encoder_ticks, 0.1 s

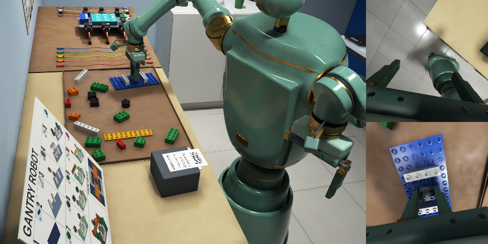R joints 59 114 -74 119 113 -71 36, 279 -537 851, 1 0 -100, -17 -98 -1, 31. L joints 153 79 -114 127 162 -133 103, 359 356 1058, 0 0 -100, 9 -100 0, 110. Torso joints 243. Base. Camera 943 635 1563, -52 -64 -57, -81 58 9
2721,3351,1201,3404,3337,1239,2456,31,3785,2950,752,3489,3892,530,3222,110,243,0,0,2048

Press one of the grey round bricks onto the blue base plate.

2717,3337,1186,3394,3324,1256,2450,1,3784,2944,752,3488,3892,533,3223,110,243,0,0,2048
